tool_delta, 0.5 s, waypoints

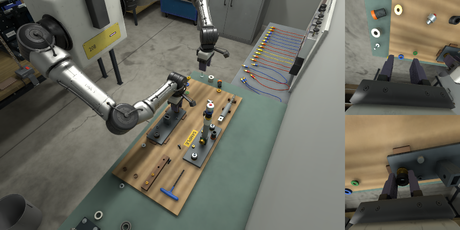R 12 802 722, -1 100 0, -52 0 -85, 28. L 164 681 904, 0 100 0, -52 0 -85, 40. Base. Camera 865, -1 77 64, 100 1 0

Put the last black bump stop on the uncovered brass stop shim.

R500500512500500500489 L500500500 B500500500
